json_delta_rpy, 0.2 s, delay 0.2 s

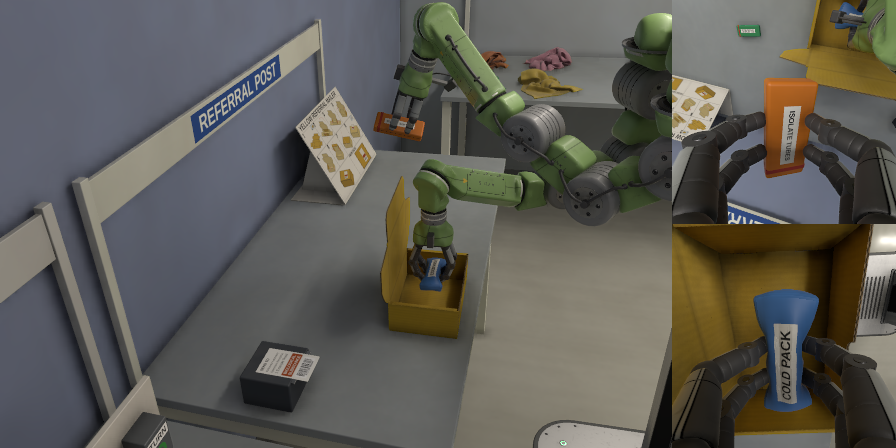R 523 0 895, -1 -1 -100, -100 2 1, 23, tips 18 -19 147, 18 20 147, -18 20 147, -18 -20 147. L 618 -115 1240, 32 -18 -93, -8 97 -22, 35, tips 18 27 145, 18 -24 145, -18 -25 145, -18 28 147. Base. Camera 373 1283 1763, 25 -83 -49, -96 -26 -6

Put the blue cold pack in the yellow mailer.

{"right": {"position": {"x": 2.8, "y": -0.3, "z": -26.7}, "grip": 0.06}, "left": {"grip": 0.16}}
